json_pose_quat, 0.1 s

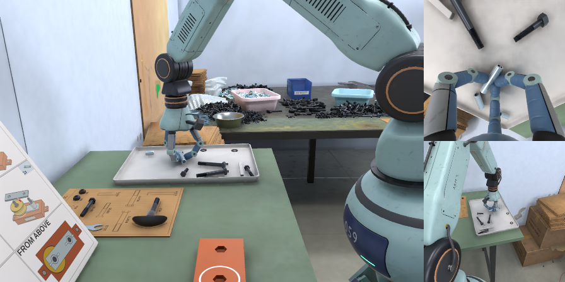R 366 -358 9, 0 1 -100, 100 6 0, 8, tips 0 -19 133, 7 5 132, -6 5 133. Base. Camera 416 561 351, -14 -94 -30, -99 16 -3
{"arm": {"position": [0.366, -0.358, 0.009], "rotation": [0.002, -0.686, -0.728, -0.005], "gripper": 0.008, "thumb": [0.000, -0.019, 0.133], "index": [0.007, 0.005, 0.132], "middle": [-0.006, 0.005, 0.133]}, "base": [0.000, 0.000, 0.000]}

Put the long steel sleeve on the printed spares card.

{"arm": {"position": [0.366, -0.357, 0.023], "gripper": 0.000, "thumb": [0.000, -0.014, 0.130], "index": [0.003, 0.001, 0.129], "middle": [-0.001, 0.001, 0.129]}}
